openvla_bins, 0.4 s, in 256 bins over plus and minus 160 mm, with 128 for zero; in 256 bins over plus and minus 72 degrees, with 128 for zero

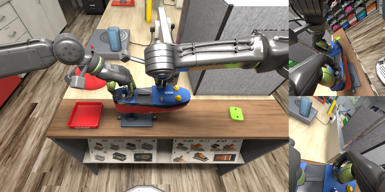R 63 -40 536, 2 62 79, 38 -73 56, 14, tips 16 32 124, 24 61 126, 6 60 125, -10 40 65, -21 39 59. L -74 0 502, 4 64 76, -98 19 -11, 14, tips 14 -31 125, 24 -60 126, 7 -61 126, -10 -40 66, -22 -39 60. Base. Head 0 50. Camera 1392, 0 -64 -77

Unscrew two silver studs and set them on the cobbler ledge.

129 127 129 128 94 88 0 129 133 126 127 126 127 128 126 127 128 128 125 129 128 125 128 129 128 128 94 88 0 128 125 127 127 130 126 127 130 127 128 128 124 128 127 125 128 128 128 128 128
